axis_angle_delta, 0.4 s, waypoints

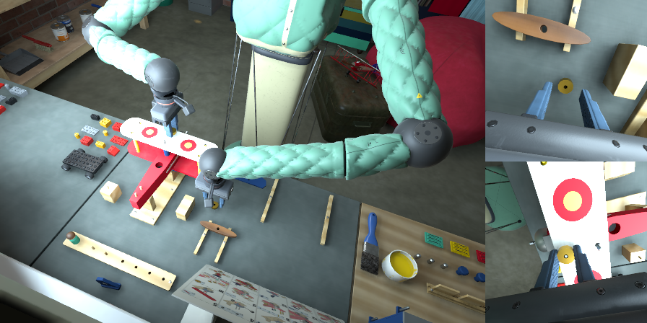R 551 -195 202, 0 0 -100, 100 0 0, 24. L 654 2 43, 0 0 -100, 0 -100 0, 45. Base. Camera 1080 187 854, -60 -15 -78, -35 93 9

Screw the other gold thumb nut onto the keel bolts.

right position: 0.0 0.0 0.0; rotation: 0.01 -0.01 1.00 27.5; gripper: 3.5
left position: 0.0 0.0 0.0
base: 0.0 0.0 0.0
